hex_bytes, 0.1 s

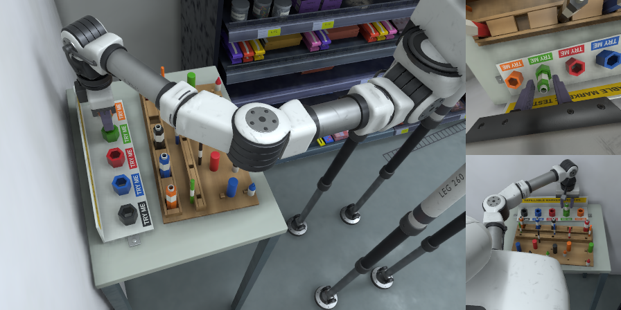R -216 696 559, 0 100 -1, 33 -1 -94, 36. Base. Camera 776, 9 82 56, 99 -11 0

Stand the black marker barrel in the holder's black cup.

80480D78D80080081CAB8800800800
